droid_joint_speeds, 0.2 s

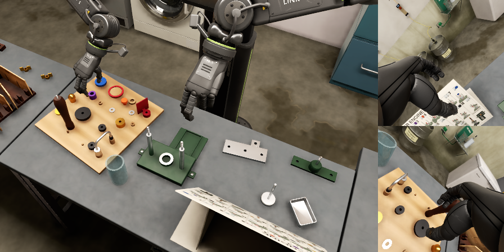R joints 90 63 -121 130 29 -72 93, 439 -257 189, -2 -12 -99, 98 -17 0, 49, tips 13 9 105, 20 69 106, 5 71 105, -9 34 56, -18 32 50. L joints 132 44 -123 111 83 -59 64, 540 159 434, 0 0 -100, -100 9 0, 57, tips 13 -4 104, 20 -73 106, 5 -74 105, -9 -34 55, -18 -32 50. Torso joints 806. Base. Camera 964 340 985, -53 -25 -81, -45 89 2

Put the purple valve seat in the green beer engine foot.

[-0.38, 0.35, -0.24, -0.11, -0.67, 0.39, 0.13, 0.48, 0.000, 0.000, 0.000, 0.000, -0.021, 0.000, 0.000, -0.002, 0.000, 0.000, 0.000, 0.000, 0.000, 0.000, 0.000, -0.42, 0.37, -0.14, 0.30, -0.68, 0.30, 0.05, 0.35, 0.000, 0.005, -0.001, 0.000, 0.012, 0.000, 0.000, -0.010, 0.000, 0.000, 0.000, 0.000, 0.000, 0.000, 0.000, -0.002, 0.000, 0.000, 0.00]
